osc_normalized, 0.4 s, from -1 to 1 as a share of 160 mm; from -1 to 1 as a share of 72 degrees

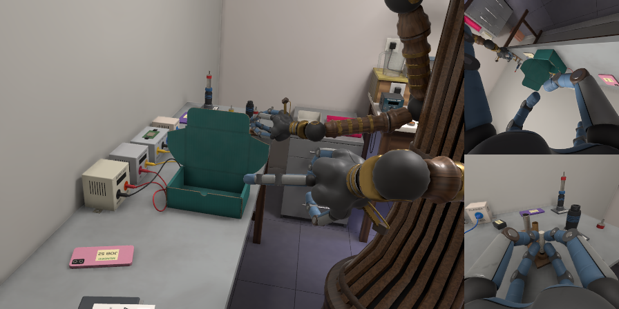R 399 -617 860, 50 -86 -11, -64 -28 -72, 19, tips 0 -20 178, 19 0 179, 0 19 178, -18 0 179. L 702 234 1038, -4 -84 -53, 26 51 -82, 17, tips 0 19 163, 146 0 157, 0 -18 163, -146 0 158. Base. Camera 1182 877 1465, -38 -83 -42, -92 39 5

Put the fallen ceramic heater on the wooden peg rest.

[0.001, 0.001, -0.026, 0.000, 0.000, 0.000, 0.95, -0.006, -0.020, 0.017, 0.041, 0.017, 0.025, 0.007, 0.031, 0.022, -0.034, -0.004, 0.018, 0.000, 0.000, 0.000, 0.000, 0.000, 0.000, 0.82, 0.000, 0.000, 0.000, 0.000, 0.000, 0.000, 0.000, 0.000, 0.000, 0.000, 0.000, 0.000, 0.000, 0.000, 0.000]
